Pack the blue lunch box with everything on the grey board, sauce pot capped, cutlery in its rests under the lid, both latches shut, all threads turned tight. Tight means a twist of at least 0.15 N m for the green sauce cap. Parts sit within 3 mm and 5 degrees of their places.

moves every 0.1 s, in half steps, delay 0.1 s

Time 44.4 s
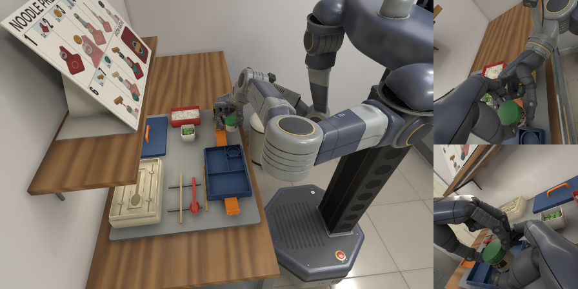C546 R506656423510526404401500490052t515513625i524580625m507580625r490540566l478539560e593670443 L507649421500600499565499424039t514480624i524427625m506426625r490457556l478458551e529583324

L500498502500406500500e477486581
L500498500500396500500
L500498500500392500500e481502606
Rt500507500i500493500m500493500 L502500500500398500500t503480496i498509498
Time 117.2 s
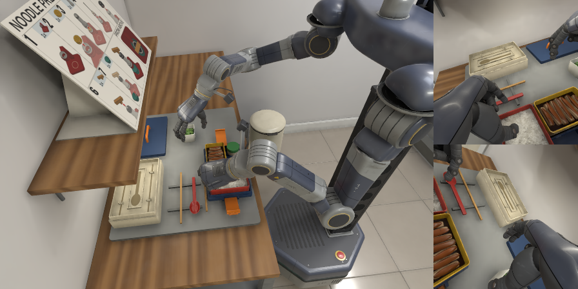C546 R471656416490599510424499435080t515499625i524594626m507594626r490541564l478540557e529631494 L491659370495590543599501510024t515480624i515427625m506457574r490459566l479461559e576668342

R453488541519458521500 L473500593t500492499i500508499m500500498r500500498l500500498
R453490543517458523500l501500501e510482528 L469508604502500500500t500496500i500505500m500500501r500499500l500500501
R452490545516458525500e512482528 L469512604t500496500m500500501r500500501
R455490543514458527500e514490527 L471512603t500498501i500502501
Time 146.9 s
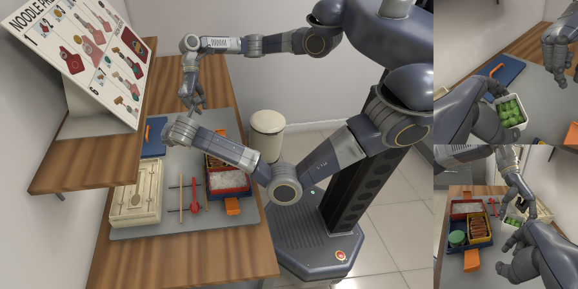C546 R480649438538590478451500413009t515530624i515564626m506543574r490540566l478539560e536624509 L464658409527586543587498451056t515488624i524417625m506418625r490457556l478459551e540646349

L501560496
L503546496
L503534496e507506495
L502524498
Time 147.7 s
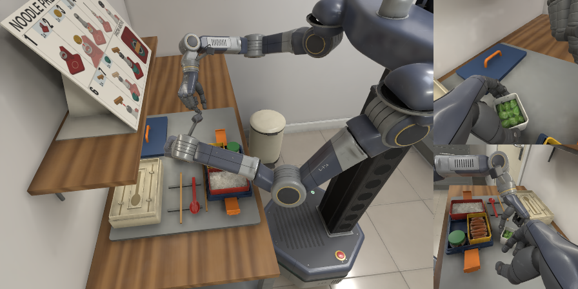C546 R480649438538590478451500413009t515530624i515564626m506543574r490540566l478539560e536624509 L464673410526586544587499450056t515488624i524417625m506418625r490457556l478459551e544650350

hold
hold
L503498496
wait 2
L502498498
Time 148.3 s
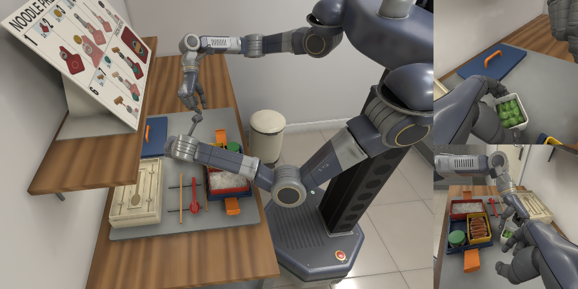C546 R480649438538590478451500413009t515530624i515564626m506543574r490540566l478539560e536624508 L464673409526586544587499450056t515488624i524417625m506418625r490457556l478459551e544650350

hold
Lt502480497i498509500
Lt501490499i499504500m500506499
L502496498t499500500i501500500m500501500
Lt500502500i501499500m500498500
L502494498t500502500i500497500m500497500
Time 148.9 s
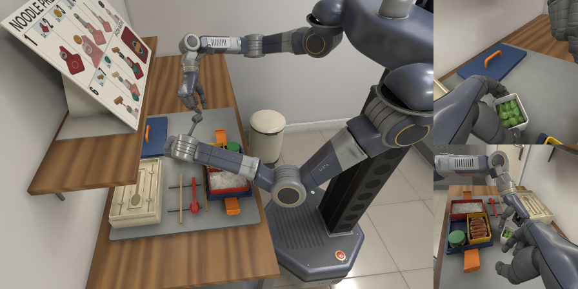C546 R480649438538590478451500413009t515530624i515564626m506543574r490540566l478539560e536624508 L464673409526586544587499450058t515490624i524416626m506417625r490457556l478459551e544650350

Lt500503500i500496500m500496500
L502496498t500508500i500492500m500493500r500501502l500501501
L503484496498500502500i500495500r500500504l501503503
L501462494498502502500t500505500r500501504l501502505
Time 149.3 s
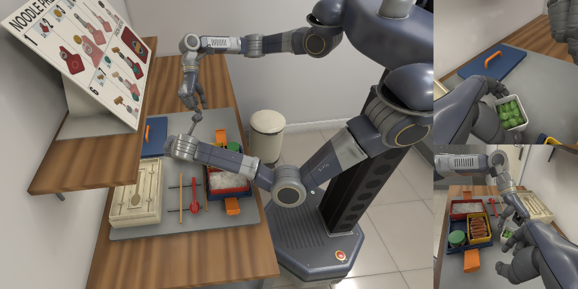C546 R480649438538590478451500413009t515530624i515564626m506543574r490540566l478539560e536624508 L464672409526586544587499450070t515495625i524410626m506411625r490458557l478459552e544650349

R498506489 L497448479491508507500t500501500r500503504
R488518476 L490442458479518515500r500502504
R478530458500502500500e474502472 L485450441471526520500r500501504l500499503
R471542443e468504460 L484468433468530523500r500500504
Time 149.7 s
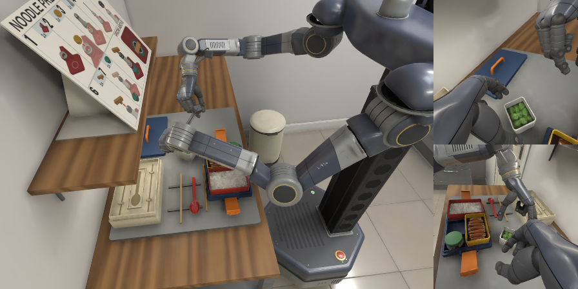C546 R477651434538590478451500413009t515530624i515564626m506543574r490540566l478539560e535624507 L462661403523592532582500443074t515498625i524409626m506409625r490460562l479461556e540645347

R466548436e463508450 L486480433470530526500r500500502l500500502
R466550436500502500500e464510444 L486482433471530528500r500500502l500500501
R470544445e470506449 L488484433473530530500l500500501
R479532456 L489484431475528530500l501500501
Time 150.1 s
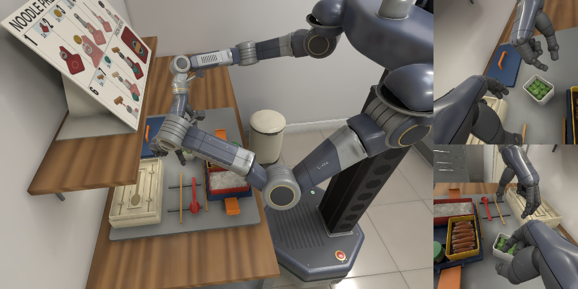C546 R470662421538590478450500413009t515530624i515564626m506543574r490540566l478539560e528626497 L457657387507600505567499426074t515498625i524409626m506409625r490460565l478461559e535639342

R488518474 L489484431477528533500
R496506489 L489484431479530533500
L491488432480530535500
L489488431482530536500
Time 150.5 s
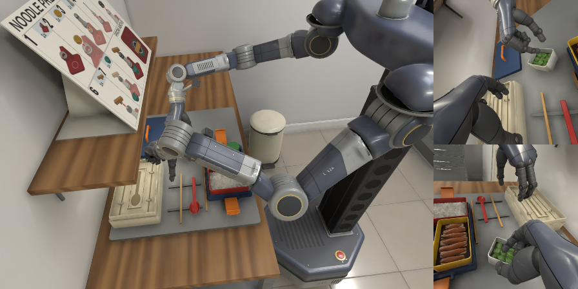C546 R467666416538590478450500414009t515530624i515564626m506543574r490540566l478539560e524626491 L453654371482598489549500413074t515498625i524409626m506409625r490460566l479461559e537639334

L489488429484528536500
L489486429486528538500
L489488429488530539500
L487488427490530539500
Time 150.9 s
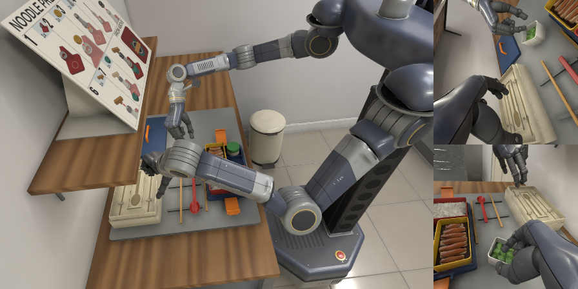C546 R467666416538590478450500414009t515530624i515564626m506543574r490540566l478539560e524626491 L449651355452587486528500404074t515498625i524409626m506409625r490460566l479461559e543642327

L490490436492526535500
L494492450496520528500
L495496469497512518500
hold
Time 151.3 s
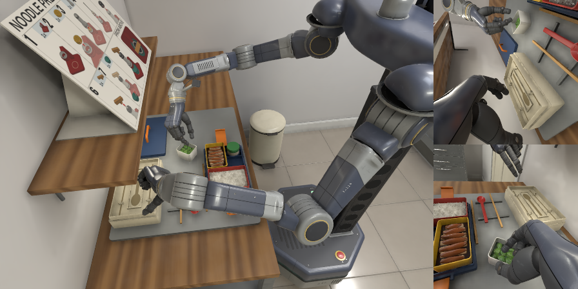C546 R467666416538590478450500414009t515530624i515564626m506543574r490540566l478539560e524626491 L446649342431572492511500401074t515498625i524409626m506409625r490460566l479461559e549645322

L502498498
hold
L502498500
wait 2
L501498504500502500500
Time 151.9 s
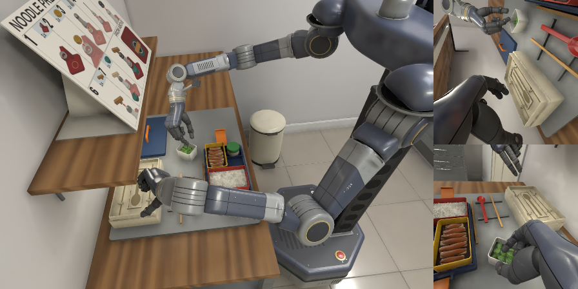C546 R467666416538590478450500414009t515530624i515564626m506543574r490540566l478539560e524626491 L446649342430571493510500401074t515498625i524409626m506409625r490460566l479461559e549645322

Le499494494
hold
hold
hold
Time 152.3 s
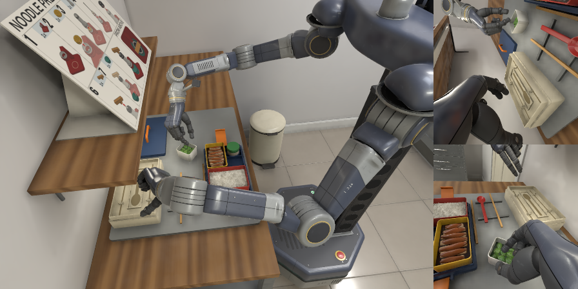C546 R467666416538590478450500414009t515530624i515564626m506543574r490540566l478539560e524626491 L446649342430571493509500400074t515498625i524409626m506409625r490460566l479461559e549644321

Li499499500m500501500
Lt500503500i497495500m499513497
Lt500509500i495490500m498535482
Lt500512499i493488499m499542463
Lt500511498i494491498m501533454
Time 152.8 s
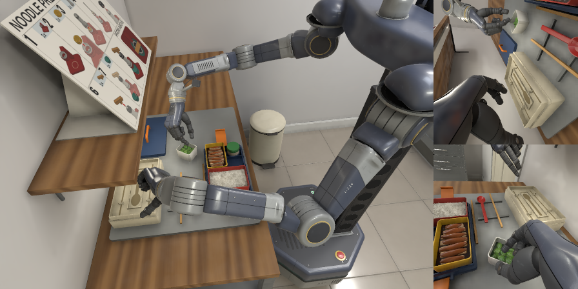C546 R467666416538590478450500414009t515530624i515564626m506543574r490540566l478539560e524626491 L446649342430571493509500400072t515504625i520401626m505433616r490460566l479461559e549644321

hold
hold
Lm500501495
hold
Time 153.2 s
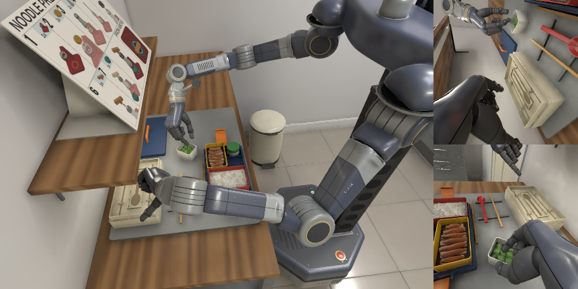C546 R467666416538590478450500414009t515530624i515564626m506543574r490540566l478539560e524626491 L446649342430571493509500400071t515512623i515395624m506457576r490460566l479461559e549644321

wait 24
R502514500
R504528501i500498500
R504530501t501506499i501493498m500500499l500500499
R502522500t500503500i500497500m499500500l501500500
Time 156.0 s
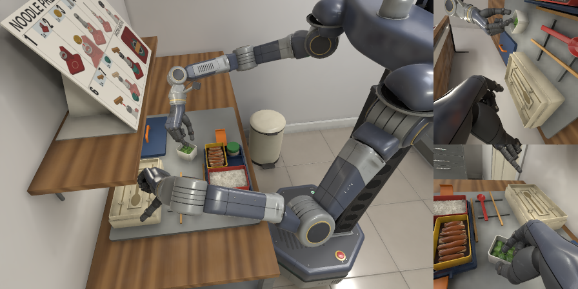C546 R467669416538590478450500414009t515530624i515564626m506543574r490540566l478539560e525628490 L446649342430571493509500400071t515512623i515395624m506457574r490460566l479461559e549644321

R502512500t500506498i500493498m500500499
Rt499498500i499502500m500500501
Rt500499500i500502500
Rt500500501i500499501
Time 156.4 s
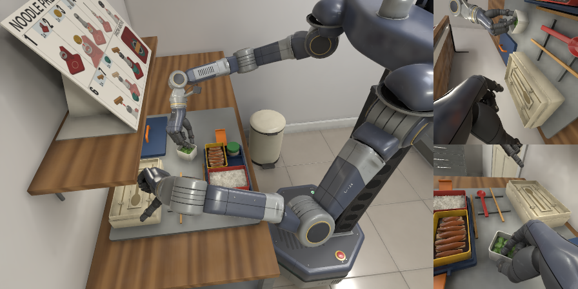C546 R467672416538590478450500414000t515535623i516557624m506543574r490540566l479539559e525629490 L446649342430571493509500400071t515512623i515395624m506457574r490460566l479461559e549644321

Rt500502501i500498501
Rt500503501i500497501
Rt500504500i501495500
Rt500505500i501494500
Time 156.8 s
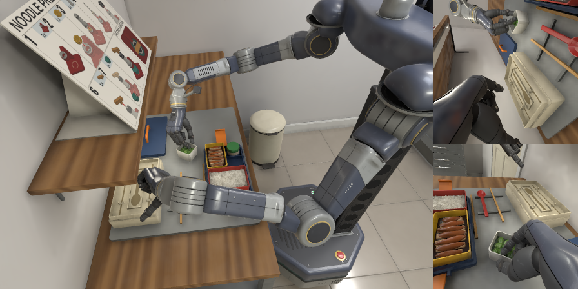C546 R467672416538590478450500414001t515535624i516558626m506543575r490540566l479539559e525629490 L446649342430571493509500400071t515512623i515395624m506457574r490460566l479461559e549644321

Rt500505500i501494500
Rt500504500i500499499
Rt500503499i501494498m500500499
Rt501512495i502487495m500500497r500500498l500500498
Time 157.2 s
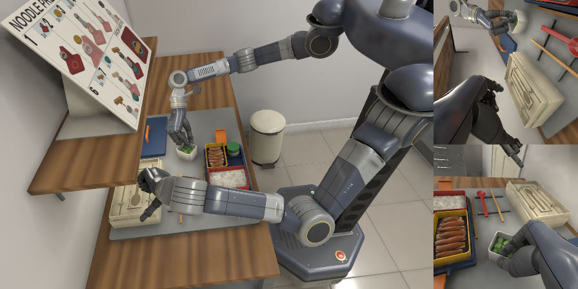C546 R467672416538590478450500414000t515538625i517553626m506543575r490540566l479539559e525629490 L446649342430571493509500400071t515512623i515395624m506457574r490460566l479461559e549644321

Rt502520491i503481491r500500497
Rt503524489i504481491m500500497l501500497
Rt503527489i504480490m500500497r500500497l501500497
Rt503525491i503478490m500500497r500500497
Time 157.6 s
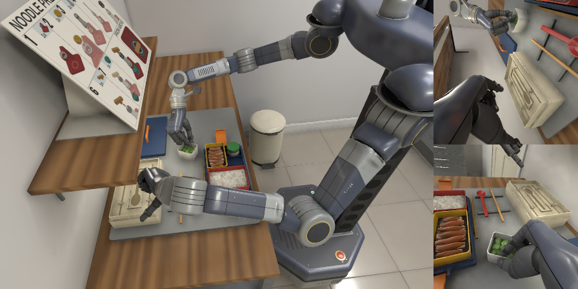C546 R467672416538590478450500414000t515539624i518551625m506543572r490540563l479539557e525629490 L446649342430571493509500400071t515512623i515395624m506457574r490460566l479461559e549644321

Rt504523491m500500497l500500498
Rm500500497r500500497l500500498
hold
Ri504476489m500500497r500500497l500501498
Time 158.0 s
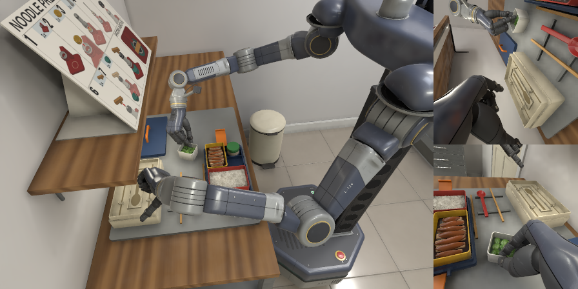C546 R467672416538590478450500414000t514540624i517552626m506544567r491540559l479539554e525629490 L446649342430571493509500400071t515512623i515395624m506457574r490460566l479461559e549644321

hold
Rm500500497r499501498l500501498 Lt500496502i500502501
R502484500 Lt500493502i500503501
R502466500 Li500501500
R504446501500502500500t505523490i504477489m500501499r500501499l500501499 L504498501t500495501i500506501
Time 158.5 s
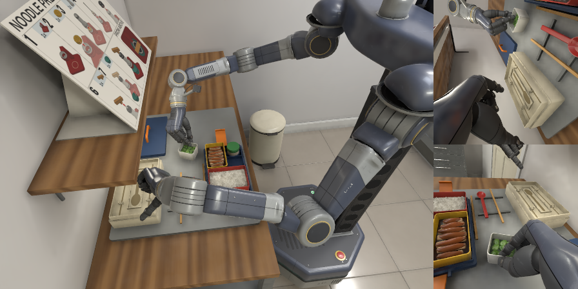C546 R467670416538590478450500414000t514540624i517551626m506544564r490541557l479540552e525629490 L446649342430571493509500400066t515508624i515397625m506457574r490460566l479461559e549644321

R506436499500504498500e492470511 Lt500495501i500507502r500500499
R513434496500506500500e497472518 Lt500499500i500504501r500501500
R521440493498512500500r500502499l500501500e506484523 Lt500494500i500508500r500501500
R530456489498518500500e516496529 Lt500499500i499503500r500500501
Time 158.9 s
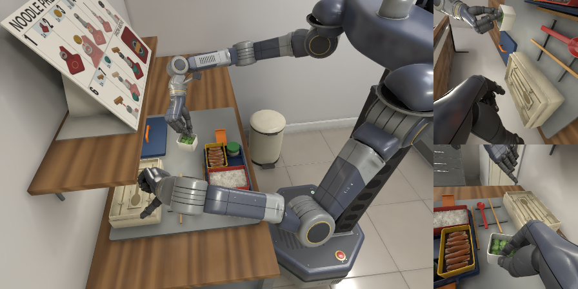C546 R469657415537590476446500416000t514540624i517552626m506545563r490541556l478541551e525624493 L446649342430571493509500400058t515503625i515403626m506457574r490460566l479461559e549645321

R538476488498522502500 Lt500495501i500505501m500500499r500499499l500500499
R543490487498524502500 Lt500498499i500502499m501500500r500499500l500501500
R545496485496524501500 Lt500492499i500508499
R545500483496526501500 Lt500493499m500500501l500500501
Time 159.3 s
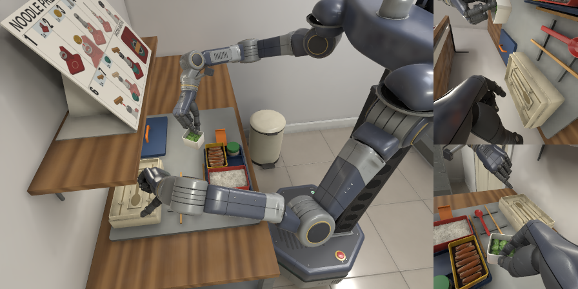C546 R476652412531590469433498426000t514540624i517552626m506545563r490543556l478542551e530625501 L446649342430571493509500400050t515498625i515410626m506457574r490460566l479461559e549645321

R545500483498526502500 Lt500490500i500511500
R547498483498526502500e523504522 Lt500489500i500506500
R547498483498526502500e519502519 Lt500496500i500505500m500500499r500500499l500500499
R545500483498526502500e516506513 Lt500501500m500499500r500501500l501500500
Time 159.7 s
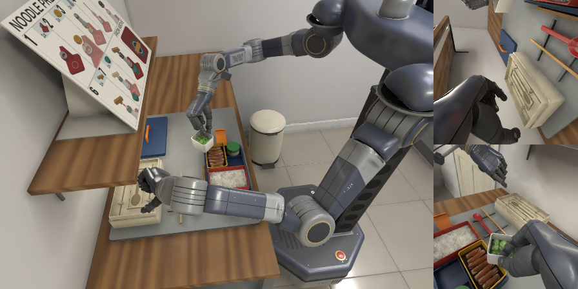C546 R486652408523589462419495441000t514540624i517552626m506545563r490543556l478542551e536628506 L446649342430571493509500400034t515487625i515420625m506457575r490459566l479461560e549644321

R545500483498526502500 Lt500496500i500505500
R545498483498526502500 Lt500490500
R545498483498526502500 Lt500489500i500507500
R545500483498526502500t506523490 Lt500494500i500505500
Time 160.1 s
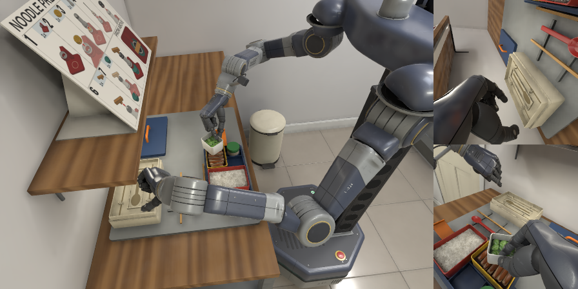C546 R495652404513589456409493458000t514540624i517552626m506545563r490543556l478542551e540630508 L446649342430571493509500400027t515481625i515424625m506456574r490460566l479461560e549645321

R545500483498526502500 Lt500496500i500507500
R545500483500526502500e496526475 Lt500496500
R545500483500526502500e489524468 Lt500496500i500505500
R546500481499524504500 Lt500495500i500505500
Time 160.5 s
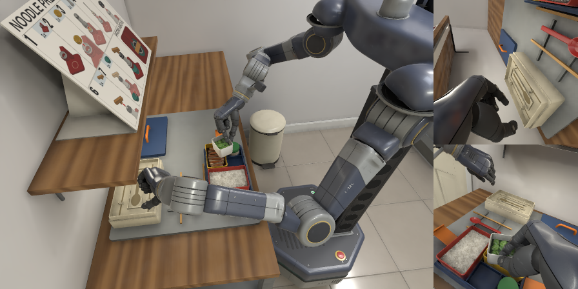C546 R505653400503589454403491477000t515540624i517552626m506545563r490543556l478542551e541637504 L446649342430571493509500400017t515475625i515431626m506456574r490460566l479461560e549644321

R543500483499524504500 Lt500495499i500505499m500501499r500499499l500500499
R537504486500522502500 Lt500498500i500502500m500501500r500499500l499500500
R530510489500518502500 Lt500495499i500505499m500500499r500500499
R524518492500512502500 Lt500501500i499500500m500500501r500500501
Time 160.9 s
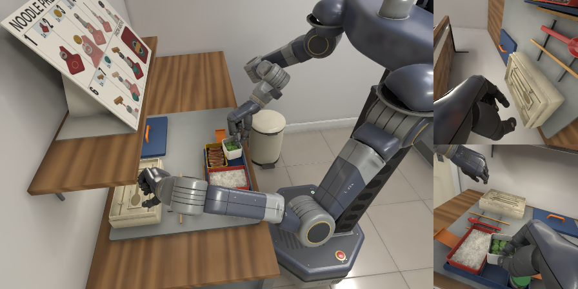C546 R513653396493588453401489494000t515540624i517552626m506545563r490543556l478542551e538643495 L446649342430571493509500400010t515471624i515435625m506457574r490460566l479461559e549645321

R515524496500506500500 Lt500501500l501500500
R506518499500504500500e506504501 Lt500502500m500500501l501500500
Re500498502 Li500499500
R502500500
